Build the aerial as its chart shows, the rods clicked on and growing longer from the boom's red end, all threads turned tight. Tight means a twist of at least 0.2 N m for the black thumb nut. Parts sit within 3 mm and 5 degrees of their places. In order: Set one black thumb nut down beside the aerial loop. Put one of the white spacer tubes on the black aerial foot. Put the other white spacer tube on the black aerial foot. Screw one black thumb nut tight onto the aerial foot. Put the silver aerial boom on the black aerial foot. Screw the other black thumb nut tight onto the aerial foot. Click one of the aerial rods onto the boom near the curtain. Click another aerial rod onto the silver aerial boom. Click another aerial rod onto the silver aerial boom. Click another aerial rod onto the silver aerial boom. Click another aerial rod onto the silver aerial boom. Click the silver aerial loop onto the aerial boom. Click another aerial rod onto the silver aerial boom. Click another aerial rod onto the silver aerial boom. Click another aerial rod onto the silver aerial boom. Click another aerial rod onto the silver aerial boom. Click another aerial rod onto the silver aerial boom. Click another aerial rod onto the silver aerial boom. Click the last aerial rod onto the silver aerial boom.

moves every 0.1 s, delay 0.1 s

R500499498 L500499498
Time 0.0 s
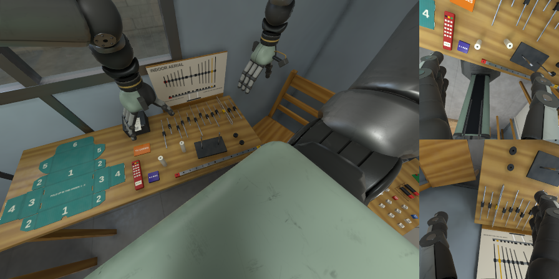C558 R551591383500600500420500440126t500425645i523574647m500574647r477574647e593500324 L450591328500600500581500559126t500576645i523426647m500426647r477426647e418496262

L500500498
Re499498503 Le501500503
Re499496504 Le500497504
R500500499e500494506 Le499495505
Re500493507 Le498495507
Re500492507 Le498494507
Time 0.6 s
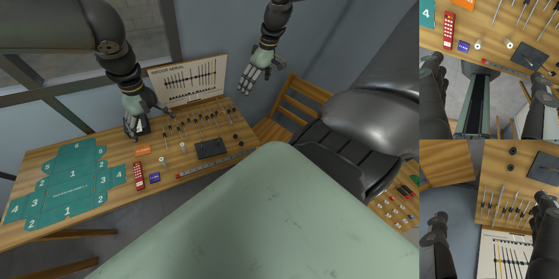C558 R551595383500600499420500441126t500425645i523574647m500574647r477574647e594502325 L450595328499600500581501559126t500576645i523426647m500426647r477426647e417498263

Re500491507 Le499493508
Re500490507 Le499492508
Re500490508 Le499492508
Re499490508 Le499492508
Re499489507 Le499492508
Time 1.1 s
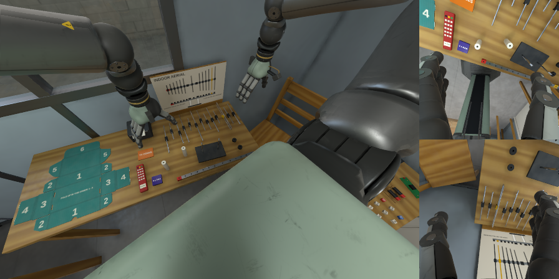C558 R551606383500600499420500441126t500425645i523574647m500574647r477574647e595507328 L450606328500600500581501559126t500576645i523426647m500426647r477426647e416504267

Re499490507 Le500493507
Re498492506 Le500494506
R500498498e498493505 L500499498e501495505
Re498495504 Le501497504
L500498498
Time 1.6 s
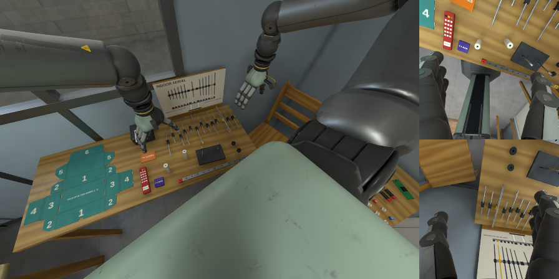C558 R551614383500600499420500440126t500425645i523574647m500574647r477574647e595510331 L450615328499600500581501559126t500576645i523426647m500426647r477426647e415508270

hold
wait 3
Li500499500r500499500
Li500494497r500494497
Li500484492r500484492
Li500480488r500480488
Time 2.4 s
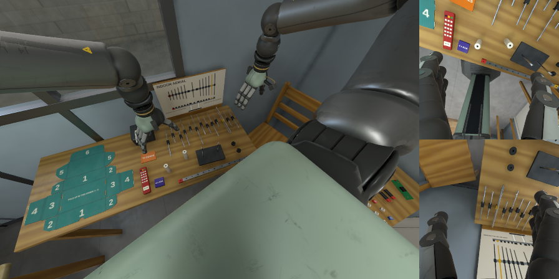C558 R551615383500600499420500440126t500425645i523574647m500574647r477574647e595510331 L450615328499600500581501559126t500576645i523424646m500426647r477424646e415508270

Li500483489r500483489
Li500487491r500487491
hold
Li500495496r500495496
Li500498498r500498498
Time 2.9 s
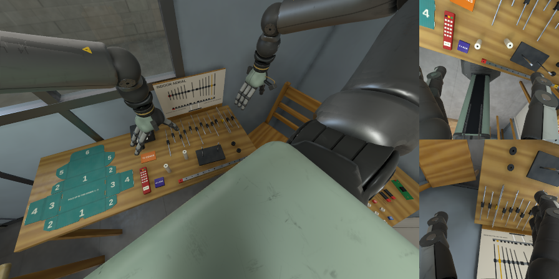C558 R551615383500600499420500440126t500425645i523574647m500574647r477574647e595510331 L450615328499600500581501559126t500576645i523399631m500426647r477399631e415508270

Ri500501500r500501500
Ri500507497r500507497
Ri500516492r500516492
Ri500518490r500518490
Ri500519487r500519487
Ri500514490r500514490
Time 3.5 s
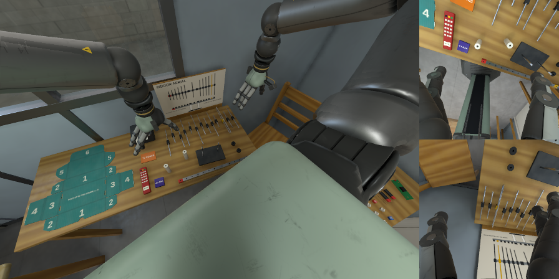C558 R551615383500600499420500440126t500425645i523590639m500574647r477590639e595510331 L450615328499600500581501559126t500576645i523398629m500426647r477398629e415508270

Ri500510493r500510493
Ri500505496r500505496
hold
Ri500501499r500501499
Ri500503497r500503497
R502498498i500503497r500503497
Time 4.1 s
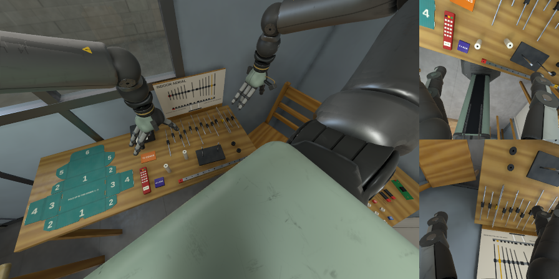C558 R551615383500600499420500440126t500424645i523600631m500574647r477600631e595510331 L450615328499600500581501559126t500576645i523398629m500426647r477398629e415508270

R504498498
R506499497
R508500496
R509500496501500501500
R510500496
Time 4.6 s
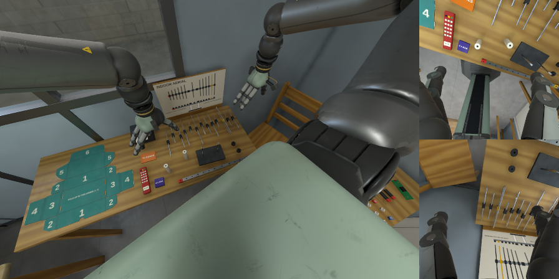C558 R554615383500600499420500440126t500424645i523600631m500574647r477600631e597511330 L450615328499600500581501559126t500576645i523398629m500426647r477398629e415508270

R511501495500501501500
R511502494500500501500
R511503493500500502500
R511504491
R511505490499499502500
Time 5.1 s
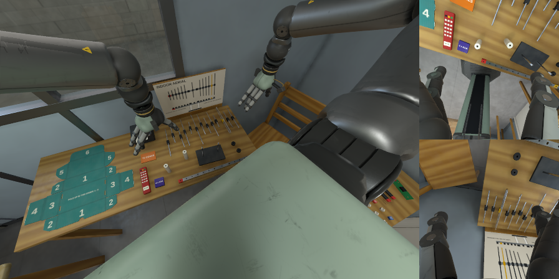C558 R559616381497600500420498441126t500424645i523600631m500574647r477600631e603514326 L450615328500600500581501559126t500576645i523398629m500426647r477398629e415508270

R510507489499498502500e512511494
R508508489499498502500e513516495
R506510488499498503500e513517494
R503512487499497503500e512519495
R500512486499496503500e511520496
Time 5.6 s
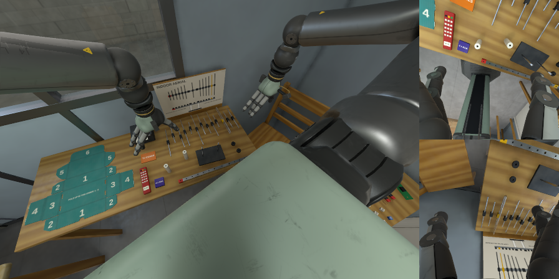C558 R564621376492600498422493438126t500424645i523600631m500574647r477600631e610520321 L450615328499600500581501559126t500576645i523398629m500426647r477398629e415508270

R497513485498495504500e510521497
R494514485498495504500e508521498
R491515485498494504500e506522500
R487515485499492504500e504525502
R484514486499491504500e502525504
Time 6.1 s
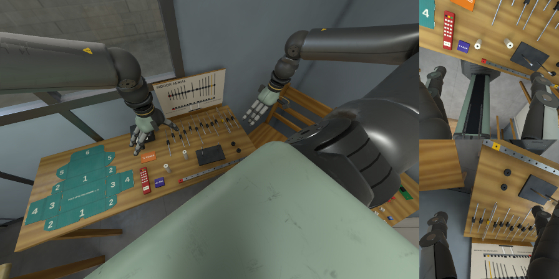C558 R561629369486599494428485432126t500424645i523600631m500574647r477600631e615530319 L450615328500600500581501559126t500576645i523398629m500426647r477398629e415508270

R481513485499490504500e501525505
R479512486499489504500e500523506
R477510487499489504500e496521509
R476510486499488504500e496520510
R475507488500487504500e493517511
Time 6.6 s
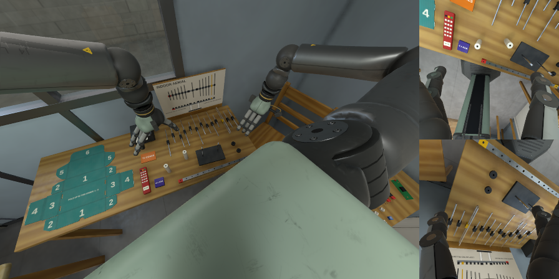C558 R549637361480597488446478419126t500424645i523600631m500574647r477600631e615544322 L450615328499600500581501559126t500576645i523398629m500426647r477398629e415508270

R475506489501486503500e491515513
R476504489502486502500e490513514
R476502490502486502500
R478501492502486501500
R480500493503485501500e486506515 Le502501501
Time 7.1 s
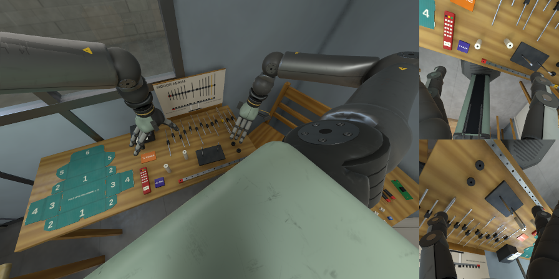C558 R537640357478596484468478408126t500424645i523600631m500574647r477600631e611549327 L450615328499600500581501559126t500576645i523398629m500426647r477398629e415508270

R481498494503485500500e487501514
R480496495504483500500e485498517
R482495495505482499500e484497517
R485494497505485498500e485496515
R489495498504487498500e487495512
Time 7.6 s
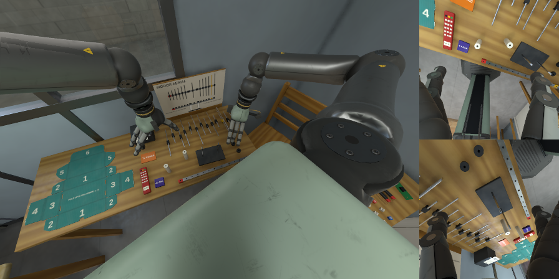C558 R528639354483597485494484401126t500424645i523600631m500574647r477600631e604550334 L450615328499600500581501559126t500576645i523398629m500426647r477398629e415508270

R492494500504488498500e488493510
R495493501505489498500e489491509
R496493502505490497500e489491508
R497494502504490497500e489490508
R498493503504491497500e490490507 Le501503500
